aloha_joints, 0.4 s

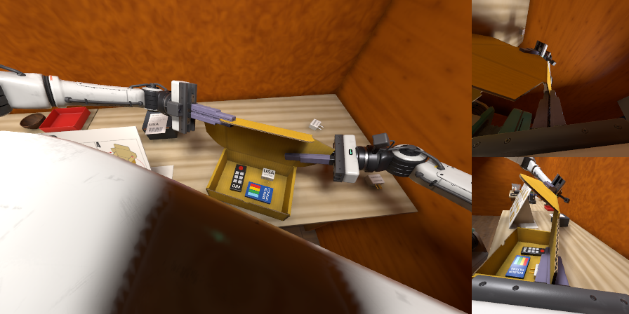R joints 70 45 -95 89 -24 46 -98, 446 -12 939, -10 94 -34, 99 11 0, 3. L joints 81 72 -111 99 11 69 -2, 387 160 1066, -4 -99 9, 52 6 85, 2. Torso joints 388. Base. Head 24 57. Camera 133 28 1344, 49 22 -84, 41 -91 0
[1.420, 1.259, -1.942, 1.736, 0.185, 1.203, -0.035, 0.02, 1.221, 0.790, -1.665, 1.560, -0.414, 0.801, -1.713, 0.02, 0.388, 0.000, 0.000, 0.000, 0.421, 1.000]

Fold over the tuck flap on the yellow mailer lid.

[1.356, 1.266, -1.872, 1.739, 0.089, 1.175, -0.411, 0.00, 1.223, 0.788, -1.666, 1.561, -0.414, 0.801, -1.710, 0.00, 0.388, 0.000, 0.000, 0.000, 0.422, 1.000]
